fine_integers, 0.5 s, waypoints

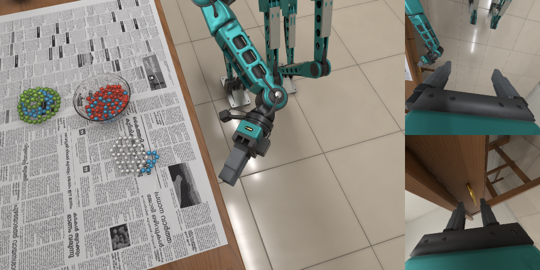R 621 -447 684, 67 -71 -20, 0 27 -96, 36. L 402 -79 1053, 0 0 -100, 0 100 0, 94. Camera 753 -544 1253, -40 11 -91, 28 96 0
62144,-44689,68382,-5783,19865,-15012,3585,40197,-7946,105338,9,31415,-4,9400

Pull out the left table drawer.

62134,-44884,68260,-5767,19890,-15004,3585,40193,-7935,105338,1,31418,-7,9400
